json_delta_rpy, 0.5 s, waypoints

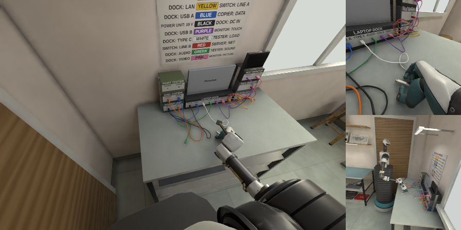R 413 -478 799, 47 15 -87, 31 -95 0, 11, tips 18 29 107, 18 65 108, 6 43 74, -10 40 66, -22 39 60. Base. Head -21 47. Camera 70 -34 1498, 63 -25 -73, -37 -93 0

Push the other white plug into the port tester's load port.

{"arm": {"position": {"x": -0.2, "y": -1.0, "z": -0.5}, "rotation": {"roll": -0.1, "pitch": 0.0, "yaw": 0.0}, "grip": 0.03, "thumb": {"thumb_x": 0.0, "thumb_y": 5.0, "thumb_z": 0.0}, "index": {"index_x": 0.3, "index_y": -6.0, "index_z": 0.1}, "middle": {"middle_x": 0.0, "middle_y": -0.2, "middle_z": 0.0}, "ring": {"ring_x": -0.1, "ring_y": -0.6, "ring_z": -0.1}, "little": {"little_x": 0.4, "little_y": 0.7, "little_z": -0.4}}, "base": {"forward": 0.0, "left": -0.2, "turn_left": 0.0}, "head": {"pan": -0.1, "tilt": 0.0}}
